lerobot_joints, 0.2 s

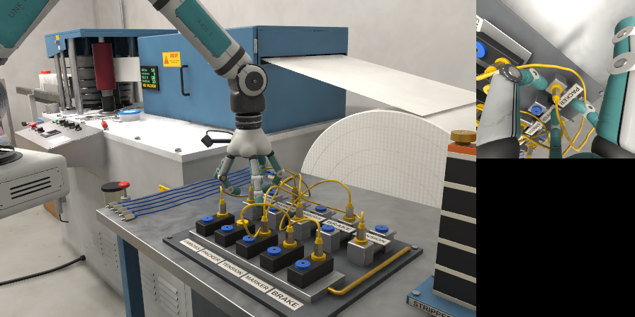R joints 37 32 106 0 42 -3, 476 -319 877, 0 -1 -100, 83 -56 1, 52, tips 0 -34 135, 112 -36 129, 20 27 135, -20 27 135, -113 -36 130. Torso joints 654. Base. Camera -289 -756 1189, 82 50 -26, 51 -86 -3
{"j1.pos": 37.5, "j2.pos": 31.9, "j3.pos": 105.5, "j4.pos": -0.2, "j5.pos": 42.2, "j6.pos": -3.3, "grip.pos": 33, "thumb_x.pos": 0.0, "thumb_y.pos": -34.0, "thumb_z.pos": 134.8, "index_x.pos": 112.2, "index_y.pos": -36.5, "index_z.pos": 129.4, "middle_x.pos": 20.1, "middle_y.pos": 27.3, "middle_z.pos": 134.7, "ring_x.pos": -19.7, "ring_y.pos": 27.2, "ring_z.pos": 135.2, "little_x.pos": -112.5, "little_y.pos": -36.4, "little_z.pos": 129.6, "t1.pos": 654.2, "forward.pos": 0.0, "left.pos": 0.0, "turn_left.pos": 0.0}

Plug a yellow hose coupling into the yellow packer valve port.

{"j1.pos": 37.4, "j2.pos": 31.5, "j3.pos": 105.4, "j4.pos": -0.2, "j5.pos": 42.6, "j6.pos": -3.3, "grip.pos": 33, "thumb_x.pos": 0.0, "thumb_y.pos": -34.1, "thumb_z.pos": 134.8, "index_x.pos": 112.5, "index_y.pos": -36.5, "index_z.pos": 129.1, "middle_x.pos": 20.3, "middle_y.pos": 27.9, "middle_z.pos": 135.1, "ring_x.pos": -19.8, "ring_y.pos": 27.6, "ring_z.pos": 135.3, "little_x.pos": -111.8, "little_y.pos": -36.0, "little_z.pos": 130.3, "t1.pos": 654.2, "forward.pos": 0.1, "left.pos": 0.0, "turn_left.pos": 0.0}
